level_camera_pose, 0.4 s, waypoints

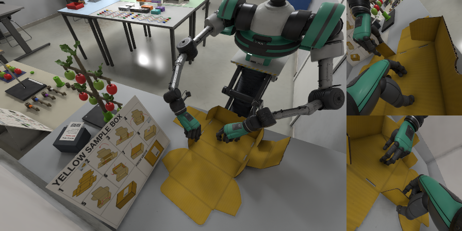R 47 661 435, -5 96 -27, 79 -13 -60, 20, tips 15 23 125, 15 72 126, 6 44 74, -10 40 66, -21 39 59. L 230 699 445, -1 100 0, 98 1 -18, 59, tips 15 -9 124, 24 -83 126, 6 -83 125, -9 -40 66, -21 -39 59. Base. Camera 1497, -5 75 66, 100 6 0
R512665359495596473579487440020t500500500i500500500m500500500r500500500l500500500 L557675361499600500598501482059t500500500i500500500m500500500r500500500l500500500 B500500500

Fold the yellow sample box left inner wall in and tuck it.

R512666358495596474579487440008t500508500i500494499 L558679361500600500598500482042t500490500i500505500m500505499r499500495l501500497
